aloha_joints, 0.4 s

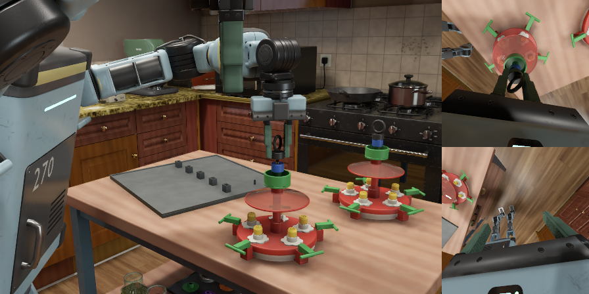R joints 140 45 -89 91 118 -115 52, 421 -266 423, 0 0 -100, 0 -100 0, 110. L joints 117 23 -96 78 102 -91 -35, 538 121 220, 1 -2 -100, 100 2 1, 28. Torso joints 491. Base. Camera 399 -795 473, 2 97 -25, 100 -2 -2
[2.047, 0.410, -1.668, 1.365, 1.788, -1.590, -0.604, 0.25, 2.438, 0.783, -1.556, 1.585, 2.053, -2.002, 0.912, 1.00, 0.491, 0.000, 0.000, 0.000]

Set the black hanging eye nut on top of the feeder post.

[2.036, 0.409, -1.676, 1.369, 1.780, -1.582, -0.601, 0.00, 2.442, 0.782, -1.554, 1.582, 2.054, -2.005, 0.911, 1.00, 0.490, 0.000, 0.000, 0.000]
